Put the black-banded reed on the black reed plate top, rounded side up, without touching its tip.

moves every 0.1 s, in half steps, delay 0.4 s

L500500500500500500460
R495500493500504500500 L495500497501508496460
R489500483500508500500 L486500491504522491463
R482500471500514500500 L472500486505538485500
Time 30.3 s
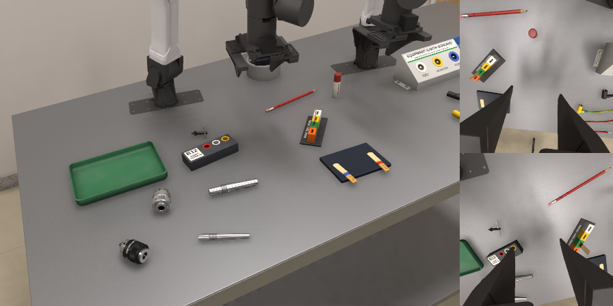C538 R513606458502600501596498528075 L579606468498600500597501524075

R474500462500518500500 L461500479506550483500
R469500454500522500500 L456500476504556480500
R465500452500524500500 L460498479502558482500
R463500451500526500500 L461498479500560482500
R460498448500528500500 L461496479500560482500
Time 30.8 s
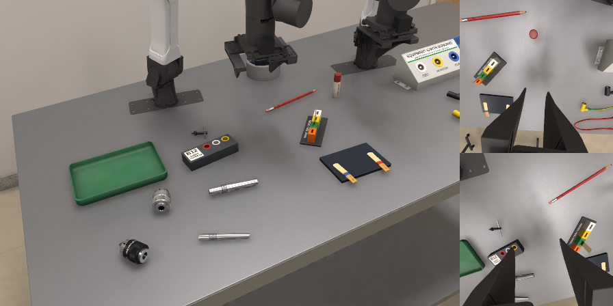C538 R511606456501600501597498525075 L577606467501600501599499516034

R458498446500530500500 L461498479498560481500
R455498445500532500500 L460500479498560481500
R451498442500534498500 L458504479498562481500
R449498442500534498500 L456504478498562481500
R447498442500536498500 L456506478498562481500
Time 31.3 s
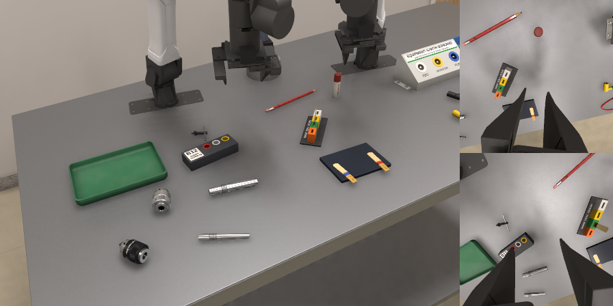C538 R505607448501600501600499509075 L567607463509600498598491483034

R445498443500536498500 L458506479498562479500
R442498445500536498500 L458508477498562479500
R440498448500538498500 L456510476499562477500
R437500452500538498500 L456510476499562477500
R436500457500538498500 L458510477499562475500
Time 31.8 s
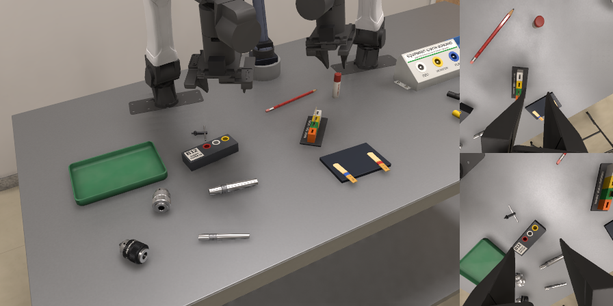C538 R494607438501600501599499490075 L557607460515599491586483452034

R435500459500536498500 L460510477499562475500
R434500463501536496500 L462510477499562475500
R436500466501534496500 L462512477500560473500
R435500470501534496500 L460514475502560472500
R440500473501532496500 L458516475502560472500
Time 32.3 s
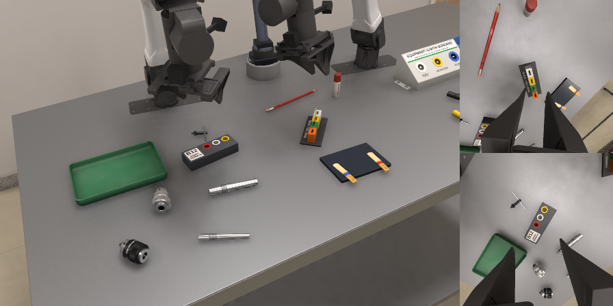C538 R481606430501600500595499468075 L547609457520597484563475427034

R444500476501532496500 L460516475502560470500
R447500478501530496500 L466516476505560468500
R451500481501528496500 L468514477505560468500
R454500484501526496500 L470516477505560466500
R458500485501524496500 L472518480506560464500
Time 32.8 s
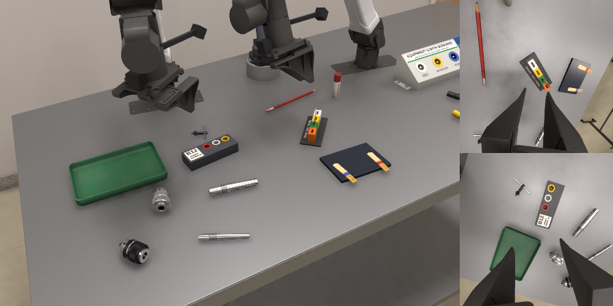C538 R467606425500600499587499450075 L539612454525594477533469411034

R470500487 L472520480508558463500
R484500488501514496500 L472522478508558463500
L474522478510556463500
L482524480510554461500
L487528483513552460500
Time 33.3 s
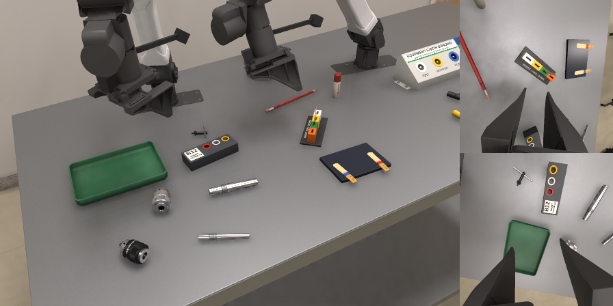C538 R458606423500600499578499438075 L534615452531590471499469405034

L494534489516550456500
L498538491518548455500
L501542494518546455500
L503540497517538461500
hold
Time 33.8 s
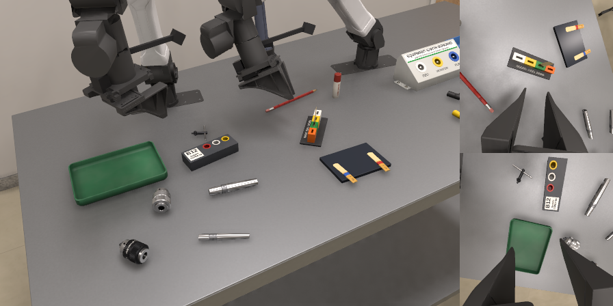C538 R456606423500600499576499435075 L530618450538586466468478408034

L501522496
hold
L500516498503508486493
L507522485502504490500
L518530465499496494500
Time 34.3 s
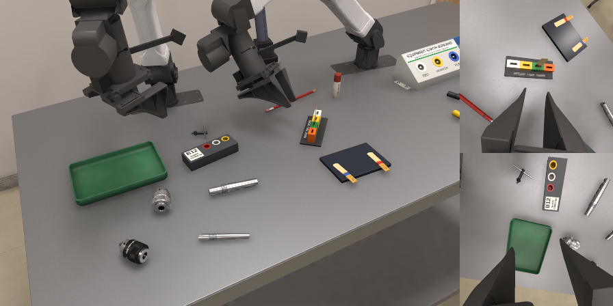C538 R456606423500600499576499435075 L530622450546581464447492415034

L532540458501492494500
L544550458504492491500
L549554462505494487500
L545552473507496485500
L535550481
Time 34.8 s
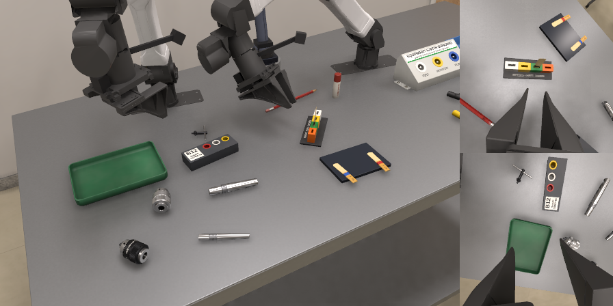C538 R456606423500600499576499435075 L531623448547580464446493416027

L526544485506502489500
L519536488504502491500
hold
hold
hold
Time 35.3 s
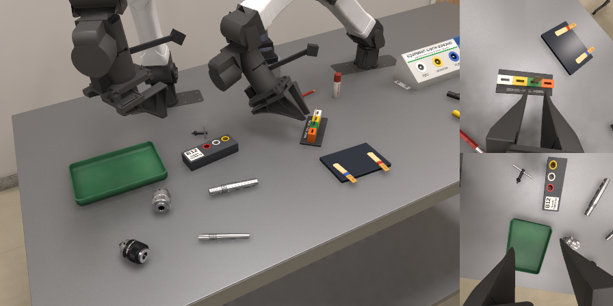C538 R456606423500600499576499435075 L538628443552579469451497413027

L508522493501502494500
L511518494501500496500
L515514495500496500500
L520514494500494500500
L521512490500494500500
L516510491
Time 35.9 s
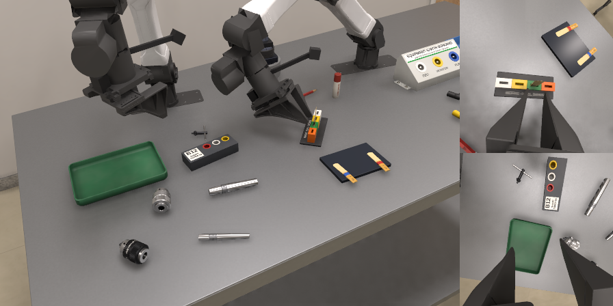C538 R456606423500600499576499435075 L539629443552579469451498413027

hold
hold
hold
L500502498500500502497
L498498500
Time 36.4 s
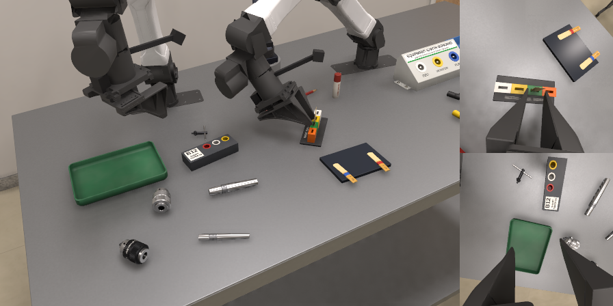C538 R456606423500600499576499435075 L541630442554579471453499412027

L498496500500500502497
hold
L498496500500500502497
hold
L498496500500500502497
hold
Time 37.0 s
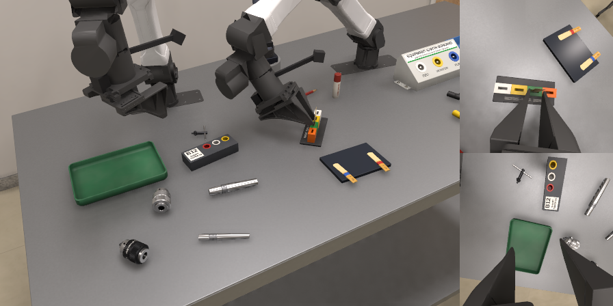C538 R456606423500600499576499435075 L542630442554579471453499412021

L498496500500500502497
R502502492
L498496500500500502497
hold
hold
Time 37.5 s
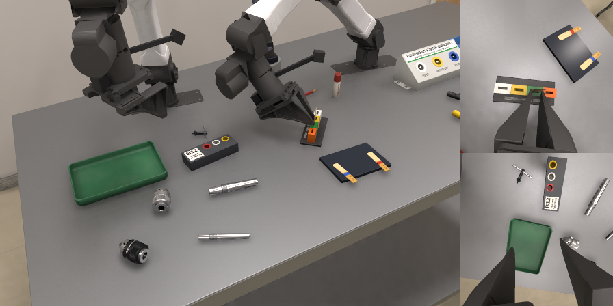C538 R456606423500600499576499435075 L541630442554579471453499412015

L498496498500500502496
L498496498500500502508
hold
hold
hold
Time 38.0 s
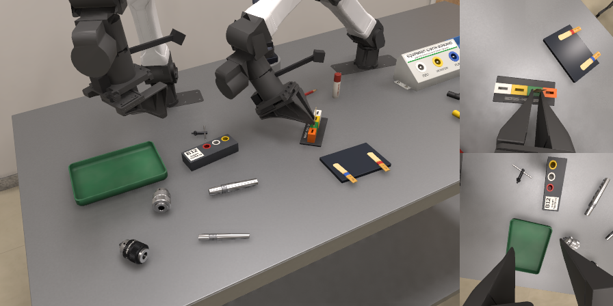C538 R456606423500600499576499435075 L541630442554579471453499412012

hold
L498484500497500503500
L496470499
L496458499497500505500
L498446500495500505500
L499436496495502503500
L501432496494504501500
L506432499496506501500
L510436502496504501500
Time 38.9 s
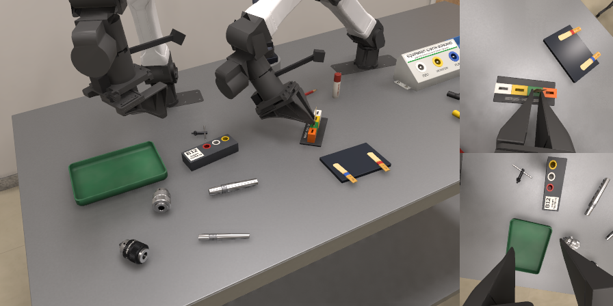C538 R456606423500600499576499435075 L541630442554579471453499412012

L508438502494496509500
L502442500490488520500
L494450490483480531500
L487454483477472542500
L491454474471464547500
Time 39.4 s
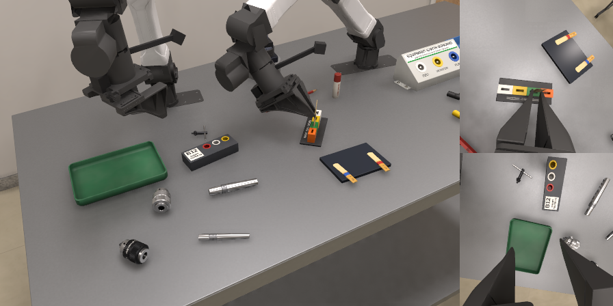C538 R456606423500600499576499435075 L542625442553579470453498412012

L498456469469458551500
L507464469469454551500
L514472472469452551500
L514474472469452551500
L515476470469452551500
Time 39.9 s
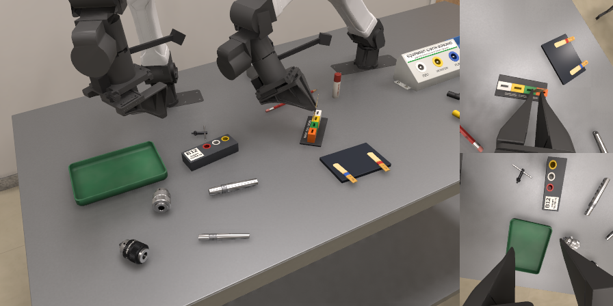C538 R456606423500600499576499435075 L542621441547583470462488408012

L515480470471452551500
L513486470471454549500
L511488468471454551500
L510488465471454551500
L510486463471454551500
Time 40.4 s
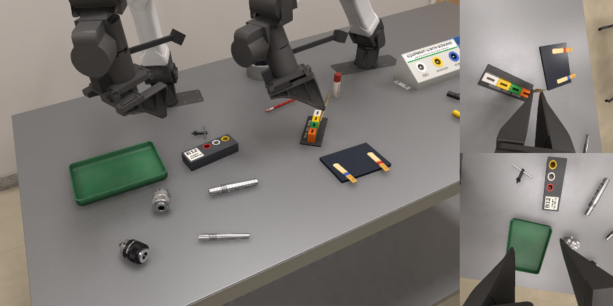C538 R456606423500600499576499435075 L546618436536588468491469405012

L508484461471456551500
L508484461470456553500
L509486459470456553500
L509486459470456553500
L507488457468458552500
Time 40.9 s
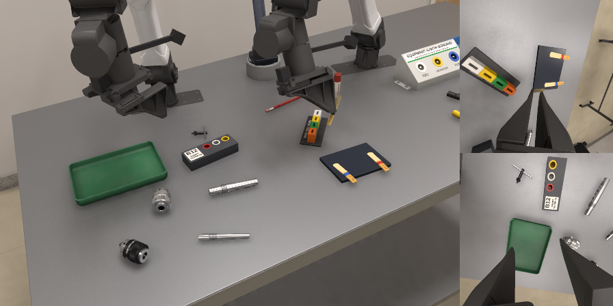C538 R456606423500600499576499435075 L551618431525590464522458412012

L507490457468458552500
L507490457468458554500
L505490456468460554500
L503488456467460556500
L501488457465460556500
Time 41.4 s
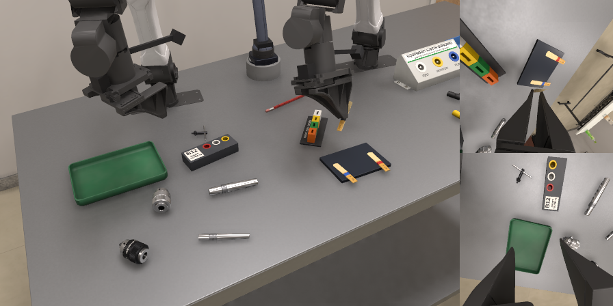C538 R456606423500600499576499435075 L555618425513589456552456427012

L499488459465462556500
L496488460465462556500
L496488462465462558500
L495488464465462558500
L497488467465464558500
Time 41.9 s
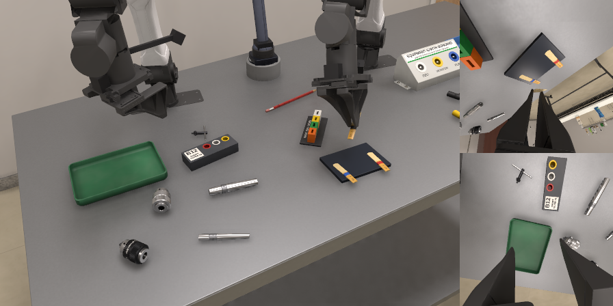C538 R456606423500600499576499435075 L559621420503585447577464447012

L494486470463466556500
L492484472466470552500
L487478475470478543500
hold
hold
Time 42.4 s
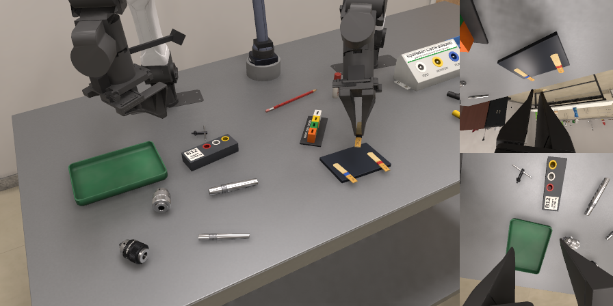C538 R456606423500600499576499435075 L562625417495577436593480469012

hold
L493486474483494511500
L495510468482490506500
L499540475487490505500
L506568489495490503500
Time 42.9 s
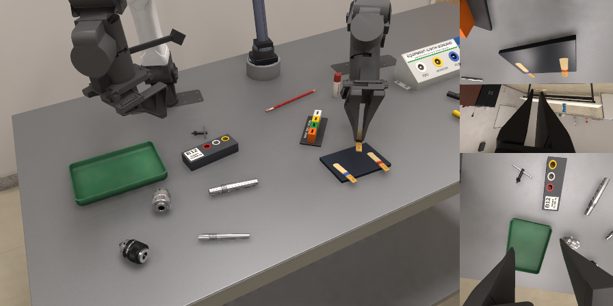C538 R456606423500600499576499435075 L561626415491569428598493480012

L510590502502492500500
L512596513509492498500
L512580513509494498500
L510560508504494499500
L509544506502494498500
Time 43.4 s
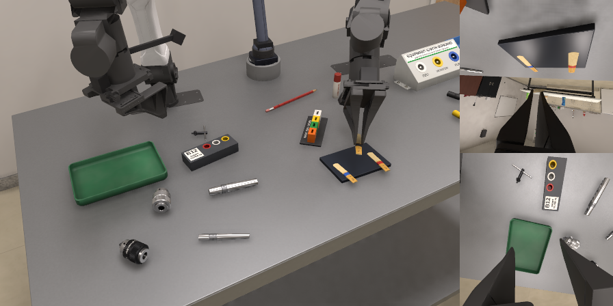C538 R456606423500600499576499435075 L560627412490563423598494483012

L509538508502494498500
L509536508504494499500
hold
hold
L509530508504494499510
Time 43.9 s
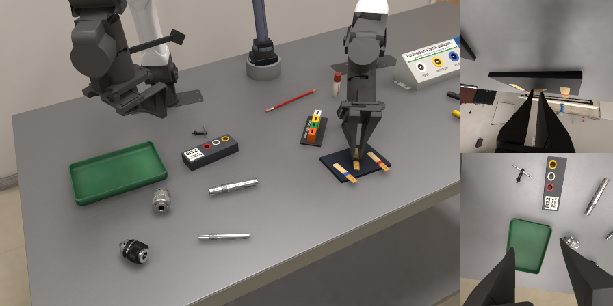C538 R456606423500600499576499435075 L561638414492567426598493483012

hold
hold
hold
L509524508
L509494508
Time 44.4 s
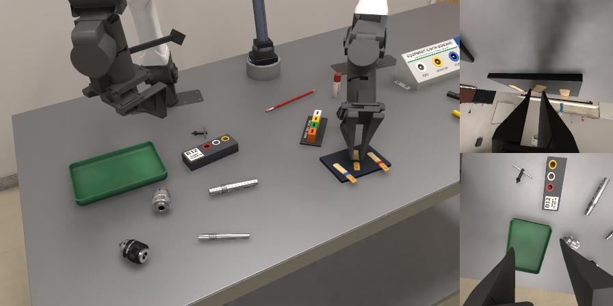C538 R456606423500600499576499435075 L561638414492567426598493484018

L508458510
L507414516
L507368526
L507334536
L510326547495496503540
L513360564498496502540
L513410572504496499540
L513458564511496496525
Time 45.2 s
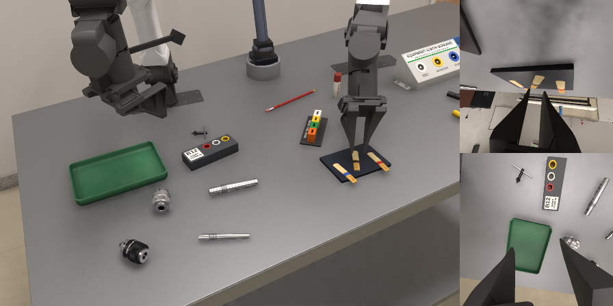C538 R456606423500600499576499435075 L562632416493570429598493484022

L509486545511496496500
hold
hold
hold
hold
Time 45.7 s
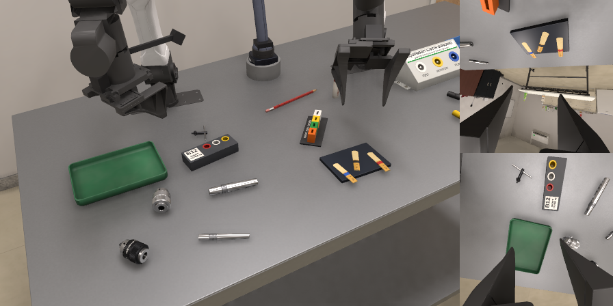C538 R456606423500600499576499435075 L563610423492566426599494484075

hold
hold
L500486508
hold
hold
